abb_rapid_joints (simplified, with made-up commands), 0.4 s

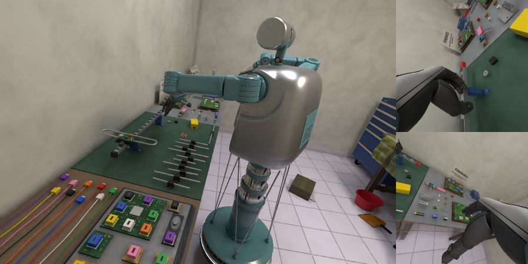R joints 36 104 -22 127 83 -58 37, 414 -401 1085, 0 0 -100, 100 0 0, 96, tips 15 -12 123, 21 106 124, 4 106 125. L joints 90 25 -108 83 35 -47 49, 639 124 891, 28 27 -92, -84 53 -10, 32, tips 15 -23 124, 24 -70 125, 6 -70 125. Torso joints 312. Base. Camera -285 946 1376, 55 -71 -44, -74 -66 14
T_ROB_R: MoveAbsJ [35.5,104.3,-21.5,127.2,83.2,-57.7,37.5], v10, fine, tool0;
T_ROB_R: g_MoveTo 96.0;
T_ROB_R: Set_thumb [15.0,-12.0,123.1];
T_ROB_R: Set_index [21.2,105.6,124.2];
T_ROB_R: Set_middle [4.1,106.3,125.3];
T_ROB_L: MoveAbsJ [90.4,25.3,-108.0,82.5,35.4,-47.3,49.1], v10, fine, tool0;
T_ROB_L: g_MoveTo 32.2;
T_ROB_L: Set_thumb [15.3,-23.1,124.0];
T_ROB_L: Set_index [23.8,-70.5,125.3];
T_ROB_L: Set_middle [6.3,-70.1,125.0];
Set_torso [312.1];
Set_base [0.0,0.0,0.0];

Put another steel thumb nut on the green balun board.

T_ROB_R: MoveAbsJ [35.6,104.3,-21.7,127.2,83.2,-57.5,37.5], v10, fine, tool0;
T_ROB_L: MoveAbsJ [89.3,13.7,-115.0,64.4,50.2,-28.8,26.8], v200, fine, tool0;
T_ROB_L: Set_thumb [15.4,-23.0,124.0];
T_ROB_L: Set_index [23.7,-70.0,125.3];
T_ROB_L: Set_middle [6.3,-70.2,125.0];
Set_base [0.1,0.0,0.0];
